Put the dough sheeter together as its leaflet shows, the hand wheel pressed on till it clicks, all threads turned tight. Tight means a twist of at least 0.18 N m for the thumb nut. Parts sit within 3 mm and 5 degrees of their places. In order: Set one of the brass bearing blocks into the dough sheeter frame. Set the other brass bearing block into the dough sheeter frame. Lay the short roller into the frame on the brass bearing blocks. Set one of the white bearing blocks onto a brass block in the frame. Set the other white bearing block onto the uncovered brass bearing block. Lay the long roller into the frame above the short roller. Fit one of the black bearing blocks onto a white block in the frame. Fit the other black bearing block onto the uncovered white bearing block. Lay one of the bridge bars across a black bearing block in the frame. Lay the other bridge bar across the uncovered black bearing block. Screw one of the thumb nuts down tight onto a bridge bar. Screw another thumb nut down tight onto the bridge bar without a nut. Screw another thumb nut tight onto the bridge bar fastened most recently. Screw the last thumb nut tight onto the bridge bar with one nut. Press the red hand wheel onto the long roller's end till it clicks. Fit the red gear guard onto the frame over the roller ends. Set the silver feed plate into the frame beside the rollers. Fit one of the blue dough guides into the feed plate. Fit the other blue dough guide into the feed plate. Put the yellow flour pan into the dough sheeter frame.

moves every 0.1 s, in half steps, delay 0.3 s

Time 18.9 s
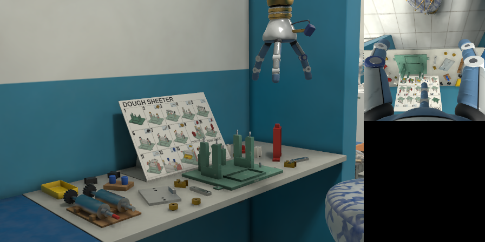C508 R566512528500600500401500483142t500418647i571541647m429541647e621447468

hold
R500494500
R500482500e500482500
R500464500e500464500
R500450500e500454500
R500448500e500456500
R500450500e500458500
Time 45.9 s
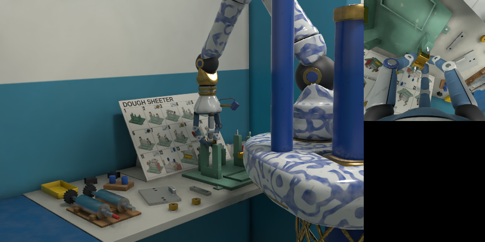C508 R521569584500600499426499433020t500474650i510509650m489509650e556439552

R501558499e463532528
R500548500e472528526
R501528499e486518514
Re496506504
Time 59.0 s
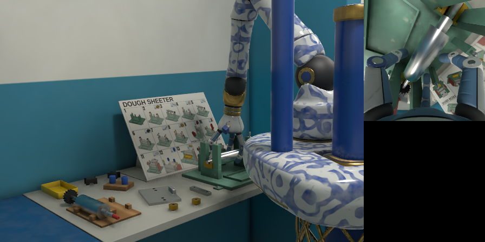C508 R539584603490599509434486574068t500455647i534524642m467525643e556446569

Rm492500502
R504480501m501501499
R504446501m503505498
R504410507m503508498
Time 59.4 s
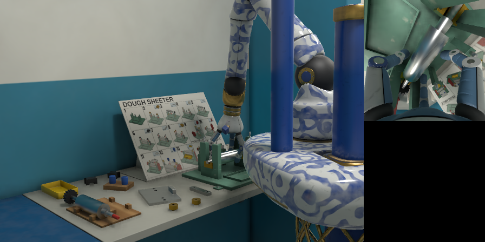C508 R539584603490599509434486574074t500457647i537524644m458521647e556446569

R504384513499500501500i500499501m504506498e528452407
R516386535497496497500m503499500
R536406566496492496500i500498502m501495501
R551448596496488493500m500494502
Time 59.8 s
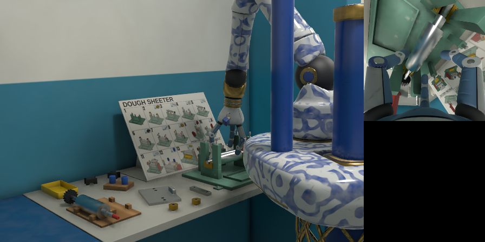C508 R540568605489599509434486574074t500457647i537524644m462528645e560438555

R560496610496486493500
R561534611494486492500
R561554611496488493500i500499500m500499500
R560562607497488494500
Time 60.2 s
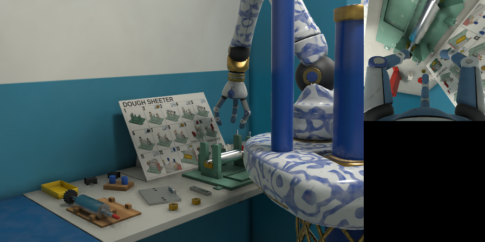C508 R547555618492599506429490570071t500457647i537523646m463523646e562438559

R558564606497488494500
R558566606497488494500e500584599
R558566603499488493500
R548560585500490494500
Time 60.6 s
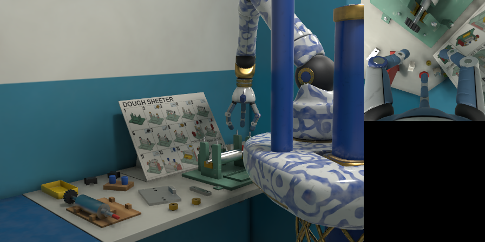C508 R560566641496600501423496563070t500457647i537522646m463522646e560453581

R533554561500492497500
R517538534
R506518514
R501504504
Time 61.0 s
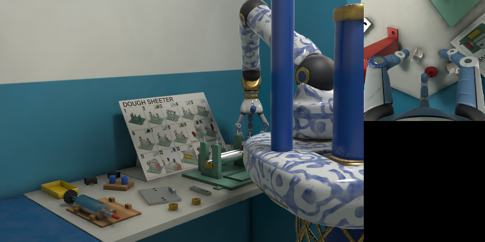C508 R571580660500600498418501557070t500457647i537522646m463522646e562469597

hold
hold
Rt500505500i496497502m504497502
hold
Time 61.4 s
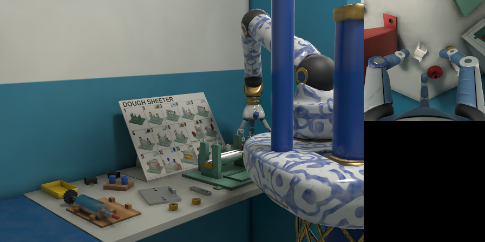C508 R572583663500600498417501556070t500457647i537522646m463522646e563472599

Ri495497501m505497501
Rt500502500i493496500m507496500
Ri493496500m507496500
Ri493496500m507496500
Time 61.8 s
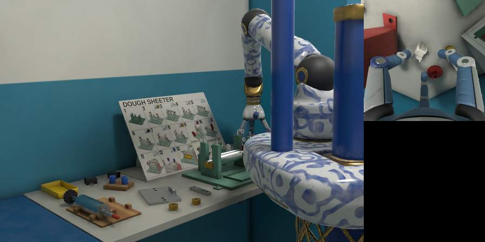C508 R572583663500600499417501556062t500461647i534519648m466519648e563472599

Ri493496500m507496500
Ri493496499m507496499
Ri492496499m508496499
Rm506497499
